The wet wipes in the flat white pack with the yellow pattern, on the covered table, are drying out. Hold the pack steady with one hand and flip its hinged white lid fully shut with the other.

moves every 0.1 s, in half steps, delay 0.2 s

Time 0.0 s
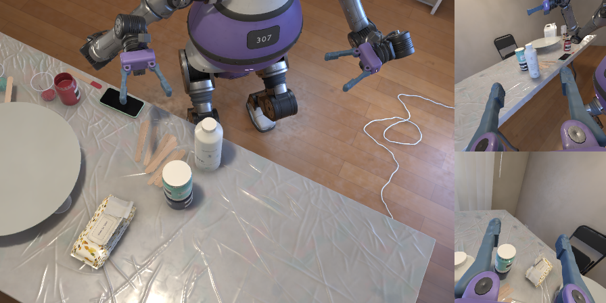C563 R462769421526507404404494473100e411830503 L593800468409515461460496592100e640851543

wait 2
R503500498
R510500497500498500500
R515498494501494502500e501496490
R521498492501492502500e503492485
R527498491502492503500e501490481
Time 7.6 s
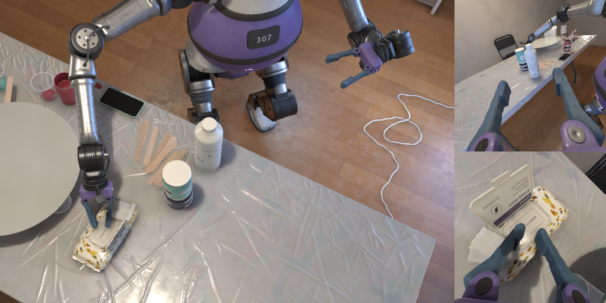C563 R428858363506579438401500490020e416785472 L593800468409515461460496592053e640851543

R585516450513500502500 L485512483501498497460
R592516455514500501500 L471524471500496493481
R598516461514498501500 L459532461501494490500
R600516469514498501500 L453536460503492489500
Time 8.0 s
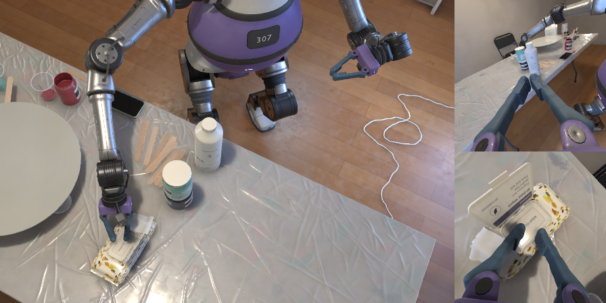C563 R444858354505583444400500490020e432787460 L590803464410518460459497591000e639851542

R603516479514500501500 L453536463502492487500
R605516489515500503500 L451534464502492487500
R607516497515498503500 L451532464502492487500
R607514509514498501500 L450534467502492487500e474502480
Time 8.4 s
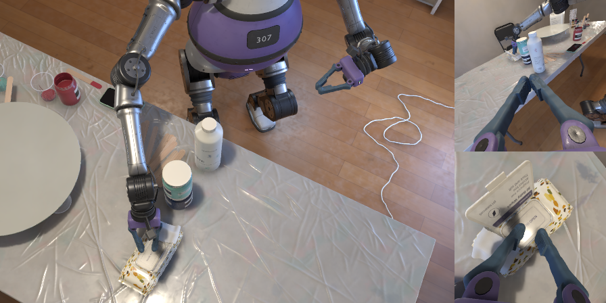C563 R465858349504588453400500490020e451789451 L579811456415526455454500589000e635852538

R607514521516498500500 L450534467502490487500e471504482
R602514531517500502500 L449534468501490486500e473502481
R601514538517498502500 L450534469499492487500e473502481
R596514546517498502500 L450534469500492488500e470502480
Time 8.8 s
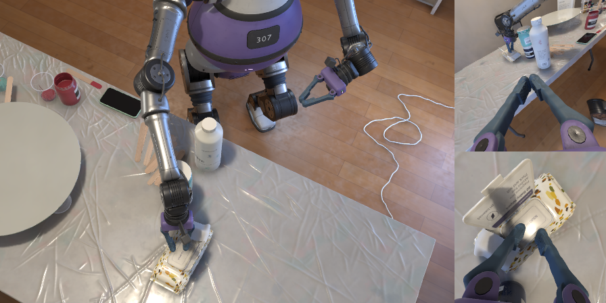C563 R488859352504593463401500490020e466789448 L567818449421535450448504585000e629852533

R592516555517498502500e533482497 L450534469502492487500
R587516562517496502500 L451536471502490487500
R581516571517496502500 L452536470499490487500
R575516577517496502500 L451536471499492487500
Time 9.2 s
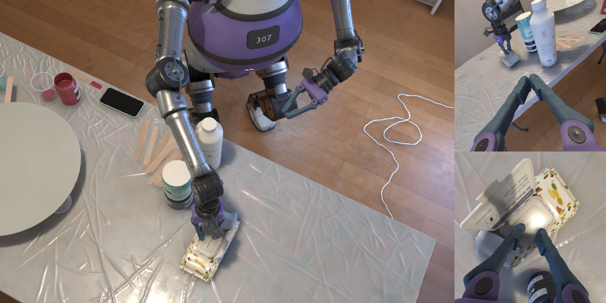C563 R507859363503596473401500488020e473785447 L556826443428543445443509582000e623853529

R571516581520496502500 L451540471502492487500
R565516587520496502500 L453542472502492487500
R561516592518494503500 L456542472500492488500
R549516596518494503500 L458544471499490487500e457500493
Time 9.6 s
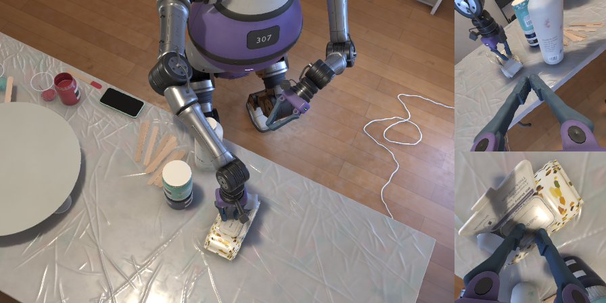C563 R523859380502599485401500486020e475780448 L545834436436550441440515578000e615852525

R543516598520494502500 L461546469499490487500
R530516591518492503500 L466546474498492489500
R520516581515492503500 L475544477499494491500
R510516561513494502500 L484532484500494493500
